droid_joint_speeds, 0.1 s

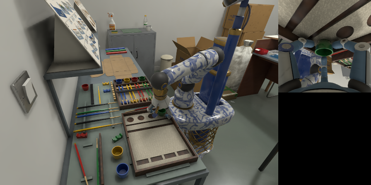R joints -94 36 -76 96 23 94 82, 332 226 37, -23 -29 -93, 39 -90 18, 51, tips 0 -38 136, 28 14 132, -28 14 133. Torso joints 327. Base. Camera 610 811 569, -21 -81 -54, -97 25 0

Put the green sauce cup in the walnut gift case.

[0.02, -0.04, -0.02, -0.15, -0.05, 0.15, 0.03, 0.63, 0.000, 0.015, 0.004, 0.010, 0.011, 0.015, -0.007, 0.007, 0.011, 0.000, 0.000, 0.000, 0.00]
